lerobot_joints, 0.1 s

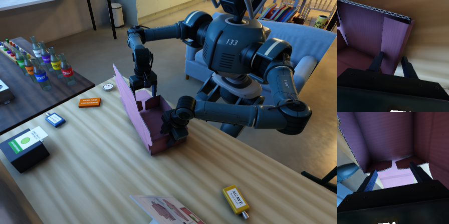R joints 85 30 -80 98 -95 99 -16, 461 -103 89, 1 -2 -100, 99 -12 1, 90. L joints 90 42 -95 96 -83 66 -137, 508 127 57, 11 -33 -94, 17 94 -31, 50. Torso joints 263. Base. Camera 824 527 671, -46 -57 -68, -79 61 2
{"right_j1.pos": 84.6, "right_j2.pos": 29.8, "right_j3.pos": -79.8, "right_j4.pos": 97.8, "right_j5.pos": -94.5, "right_j6.pos": 98.8, "right_j7.pos": -15.8, "right_grip.pos": 82, "left_j1.pos": 90.4, "left_j2.pos": 42.5, "left_j3.pos": -95.3, "left_j4.pos": 95.7, "left_j5.pos": -83.1, "left_j6.pos": 65.8, "left_j7.pos": -137.4, "left_grip.pos": 45, "t1.pos": 262.6, "forward.pos": 0.0, "left.pos": 0.0, "turn_left.pos": 0.0}

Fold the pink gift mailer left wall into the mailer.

{"right_j1.pos": 83.6, "right_j2.pos": 29.6, "right_j3.pos": -80.4, "right_j4.pos": 96.7, "right_j5.pos": -94.7, "right_j6.pos": 98.1, "right_j7.pos": -16.8, "right_grip.pos": 82, "left_j1.pos": 93.0, "left_j2.pos": 40.9, "left_j3.pos": -100.4, "left_j4.pos": 101.7, "left_j5.pos": -99.2, "left_j6.pos": 64.4, "left_j7.pos": -125.5, "left_grip.pos": 9, "t1.pos": 261.9, "forward.pos": 0.0, "left.pos": 0.0, "turn_left.pos": 0.0}
